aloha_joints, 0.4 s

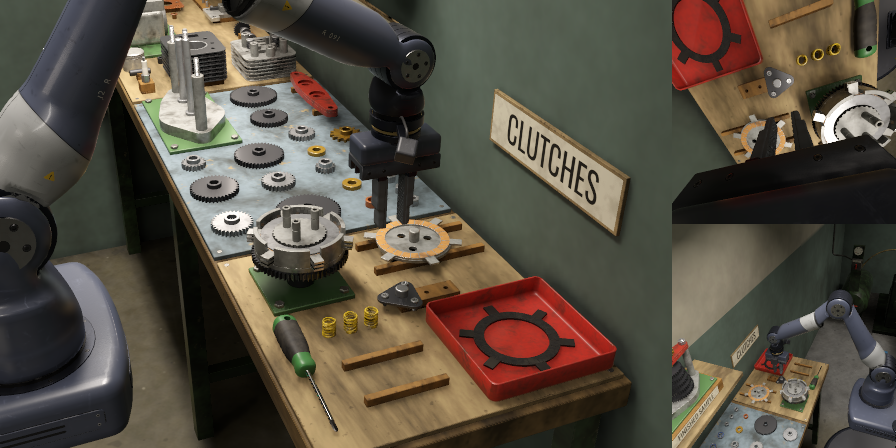R joints -4 41 79 0 61 95, 550 36 124, -1 0 -100, -100 2 1, 23. Torso joints 478. Base. Camera 83 -880 715, 33 79 -51, 92 -39 0
[-0.072, 0.715, 1.373, 0.000, 1.064, 1.660, 0.21, 0.478, 0.000, 0.000, 0.000]

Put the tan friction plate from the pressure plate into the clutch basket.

[-0.078, 0.986, 1.072, 0.000, 1.094, 1.666, 0.21, 0.478, 0.000, 0.000, 0.000]
